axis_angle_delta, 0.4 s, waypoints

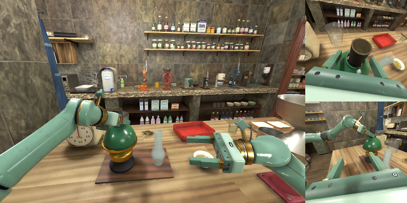R 414 -273 235, 54 84 -9, 84 -53 13, 76. L 689 -90 242, 63 -57 -53, -66 -75 1, 84. Base. Head -23 17. Camera 164 -36 490, 88 -37 -30, -39 -92 0

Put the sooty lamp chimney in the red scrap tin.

right position: 0.0 0.0 0.0
left position: 0.0 0.0 -0.3; gripper: 4.6
base: 0.0 0.0 0.0
